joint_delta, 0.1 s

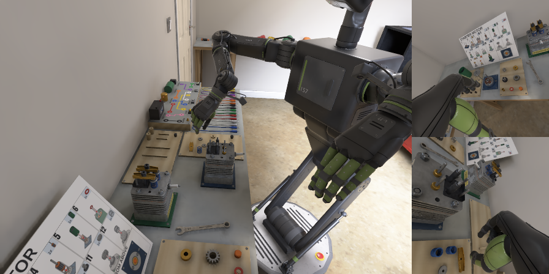R joints 93 62 -112 131 36 -62 55, 434 -220 129, 14 -24 -96, 90 44 2, 18, tips 15 24 124, 15 70 125, 6 44 74, -10 40 66, -21 39 60. L joints 54 71 -16 123 76 -102 37, 405 344 339, 0 0 -100, -100 0 0, 96, tips 15 12 123, 21 -106 124, 4 -106 125, -13 -107 122, -28 -104 102. Torso joints 445. Base. Camera 780 530 652, -36 -74 -56, -90 43 2

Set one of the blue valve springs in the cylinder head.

R448473464480396470600499t500500500i499500500m500500500r500500499l500500500 L509496498497501493499500 T497
